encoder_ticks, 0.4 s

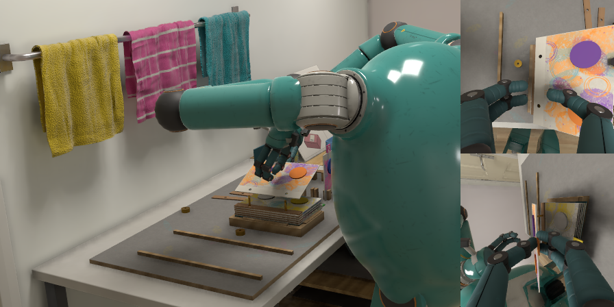R joints 99 46 -112 88 5 47 -114, 420 26 156, -31 83 -47, 18 -44 -88, 0, tips 0 -7 144, 12 7 146, -12 6 146. L joints 82 50 -70 139 -111 103 34, 332 126 151, 31 12 -94, 34 -94 -1, 26, tips 0 22 129, 12 -21 131, -12 -21 131. Torso joints 484. Base. Camera -927 1153 655, 78 -57 -26, -60 -80 -7
3176,2577,778,3045,2106,2586,753,0,0,-7,144,12,7,146,-12,6,146,2977,2615,1253,3633,786,3218,2432,26,0,22,129,12,-21,131,-12,-21,131,484,0,0,2048

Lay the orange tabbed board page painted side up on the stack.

3157,2564,786,3040,2103,2574,743,0,0,14,131,12,-11,137,-12,-12,136,2977,2616,1253,3633,785,3218,2432,26,0,22,129,12,-21,131,-12,-21,130,484,0,0,2048
